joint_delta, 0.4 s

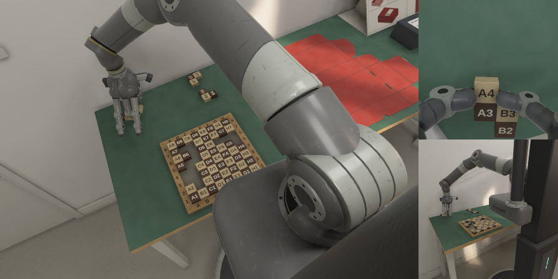R joints -9 69 31 65 -52 65 -134, 681 306 59, -2 1 -100, -94 35 2, 21, tips 0 -26 158, 30 124 157, 0 19 161, -30 126 156. Torso joints 818. Base. Camera -39 189 775, 55 -10 -83, -34 -93 -12

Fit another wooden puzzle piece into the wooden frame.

R518403480691537392750485t500507497i500504496m500488494r500502498 B500500500
